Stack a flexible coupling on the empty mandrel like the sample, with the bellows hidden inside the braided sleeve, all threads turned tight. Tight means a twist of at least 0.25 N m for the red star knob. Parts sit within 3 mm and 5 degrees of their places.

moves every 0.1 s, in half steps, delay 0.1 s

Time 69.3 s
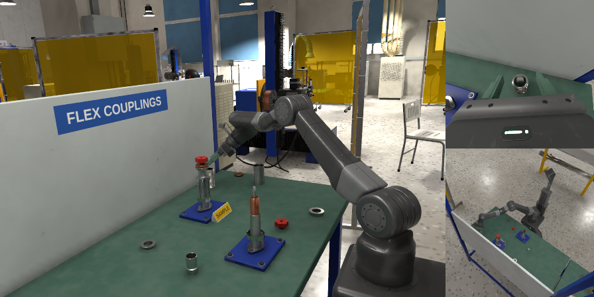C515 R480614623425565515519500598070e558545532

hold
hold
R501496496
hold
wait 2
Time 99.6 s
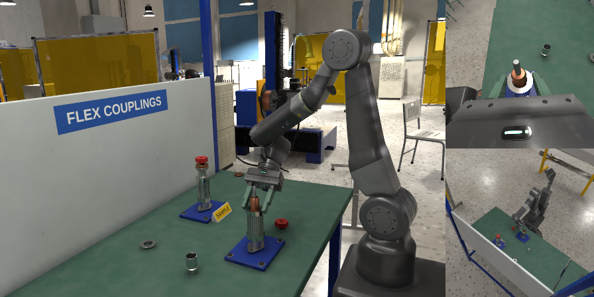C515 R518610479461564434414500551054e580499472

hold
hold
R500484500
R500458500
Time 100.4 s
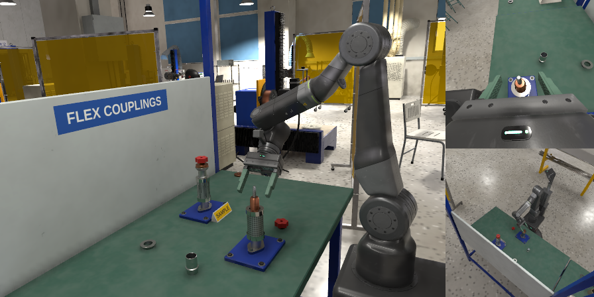C515 R517595479461565435414500551079e588497465

R469460485
R441476476
R432488471499500502479
R442496477
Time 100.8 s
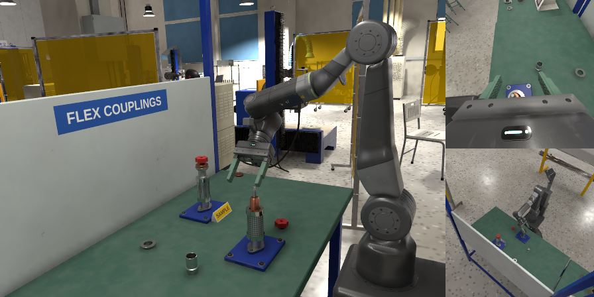C515 R508587475461565434414500551079e590496462

R444510477
R434530472
R424554468
R422578468
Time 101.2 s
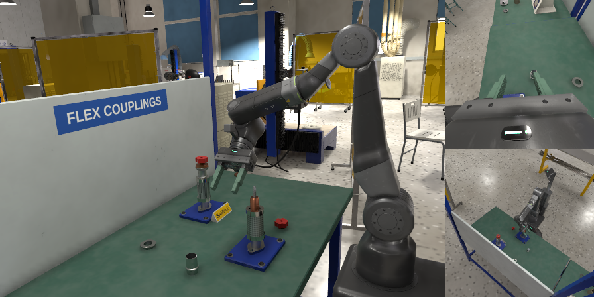C515 R494591469461564434414500551058e582498464

R425594471
R433602473
R445596475
R458582482
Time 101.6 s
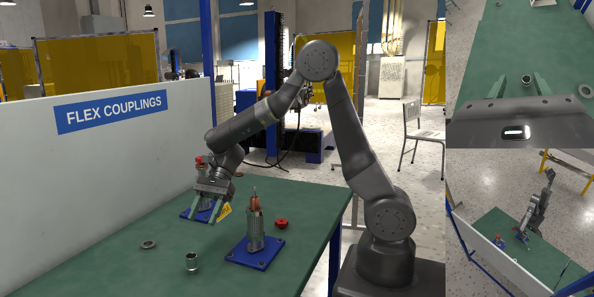C515 R478612462461564434414500551058e561505469

R472558489
R487530494
R497510497
hold
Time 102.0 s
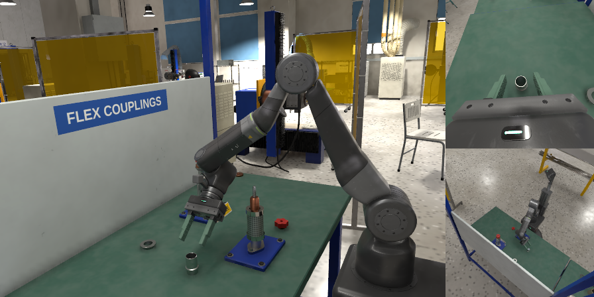C515 R472623460461564434414500551058e548512471

hold
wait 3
R504498501
hold
hold
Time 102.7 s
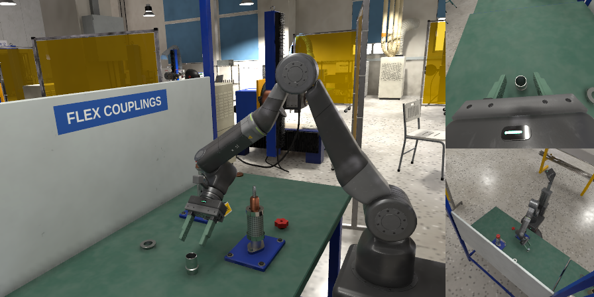C515 R472623460460564434414500551058e548512472

hold
R496518488
R491538478
R491556482
R497560491
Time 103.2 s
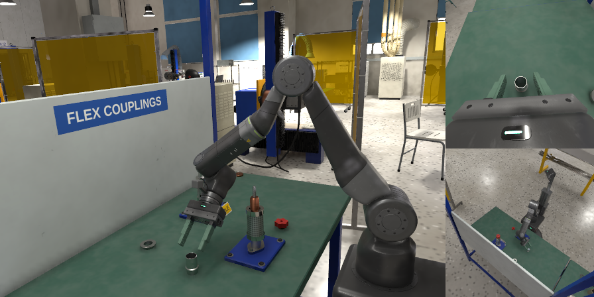C515 R471626458460564434414500551058e545514471

R501546496
R503524499
R504510501
hold
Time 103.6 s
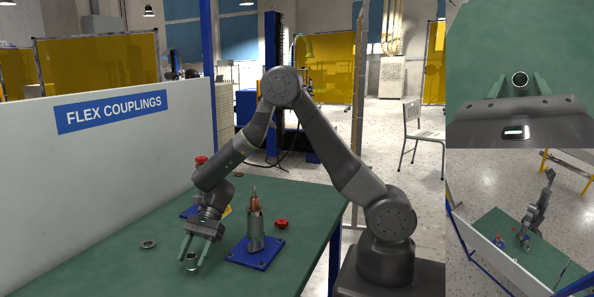C515 R470638456460564434414500551058e538520473

hold
hold
R501498498500500500460
R501498498500500500460
R502498501500500500460
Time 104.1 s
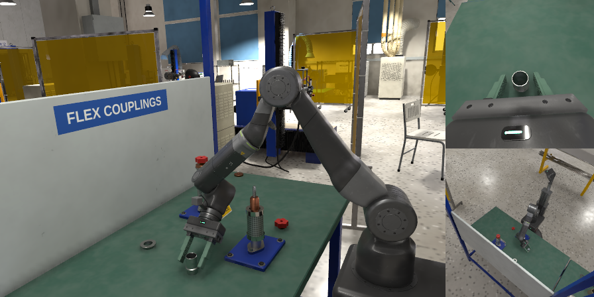C515 R470638456461564434414500551057e538520473

R502498501500500500460
R502498501500500500490
R502498501500500500490
R502484501500500500490
R504458499
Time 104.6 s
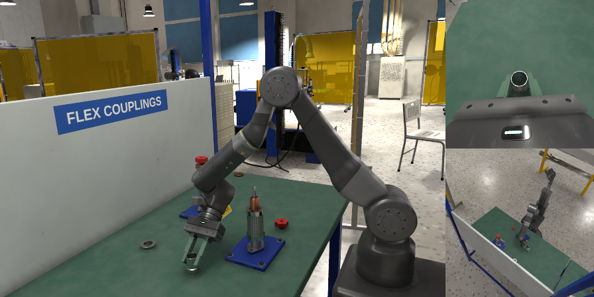C515 R470638457461564434414500551031e538520473

R510434501
R515420505
R520424509
R520440509
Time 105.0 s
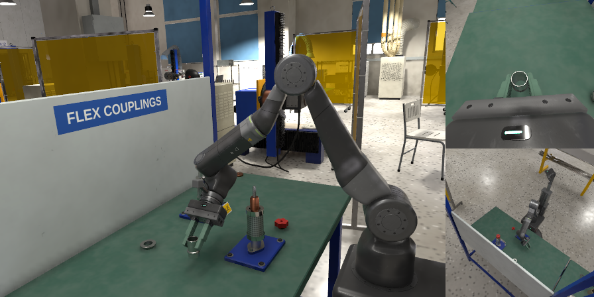C515 R472623457460564435414500552031e547513471

R526438511
R537418516
R548400520
R556392523
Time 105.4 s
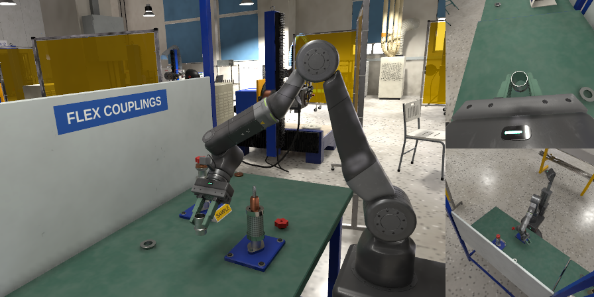C515 R479607461460564434414500552031e560505468

R565394528
R573402533
R576424532
R570452530
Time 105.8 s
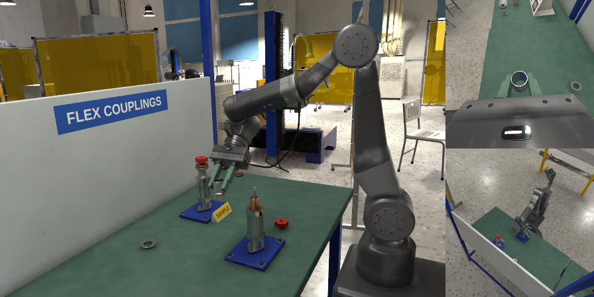C515 R494585468460564435414500552031e582498463

R563476527
R557490525
R557498525
R565500528
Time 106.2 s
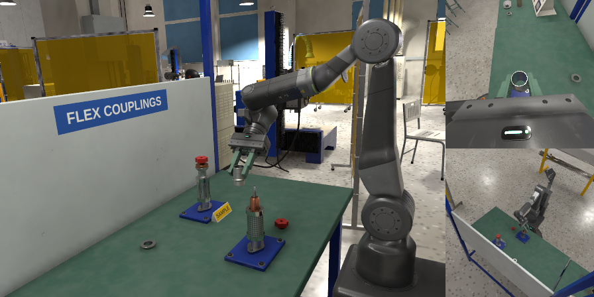C515 R508580474460564434414500552031e592496459

R555500525
R534500513
R513500504
hold
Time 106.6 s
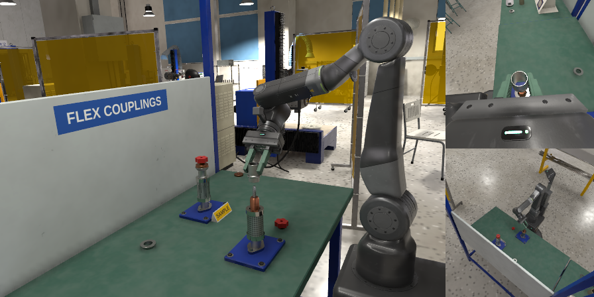C515 R517580478460564434414500552031e597495458

R500500500
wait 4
R498500499
hold
R501500498
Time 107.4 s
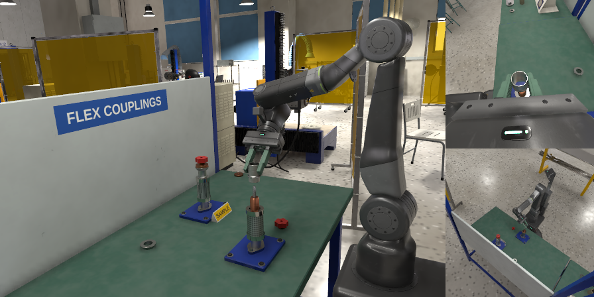C515 R517580478461564434414500551031e597495458

hold
hold
R500522500
R499544502499500502500
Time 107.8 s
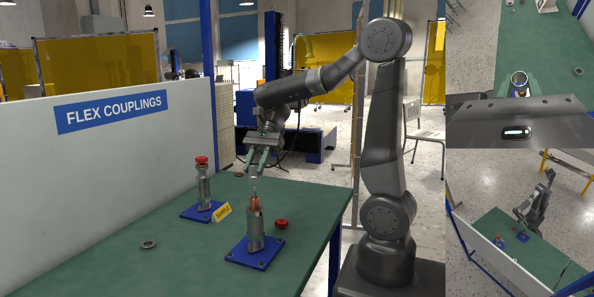C515 R517581478461564434414500551031e597495458

R499552502
R500550500
R501544498
R500536500
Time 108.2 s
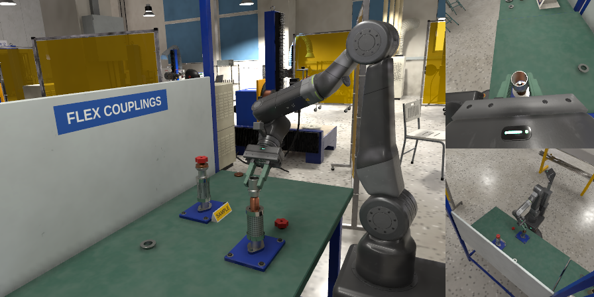C515 R517591478460564434414500551031e591496462

R502538501
R501542498
R501534498
R502522501
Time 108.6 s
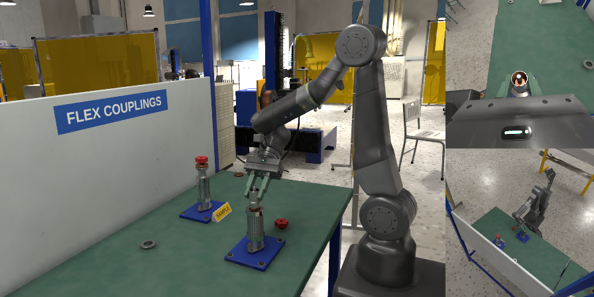C515 R517600478460564434414500551031e586497467

R502512501
hold
hold
R501498498
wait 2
